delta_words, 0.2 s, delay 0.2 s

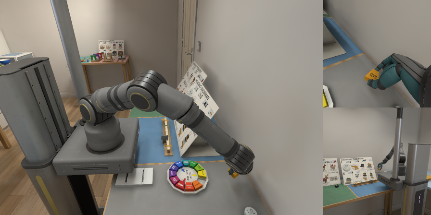R 271 530 467, -17 94 30, 93 4 37, 16, tips 13 18 104, 13 57 105, 5 38 53. Base. Camera 1386, -1 47 88, 100 2 0

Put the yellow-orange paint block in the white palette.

R left 41 up 5 away 7 ccw 35 tipright 1 close 15t501514497i502487496m500500500 B500500500
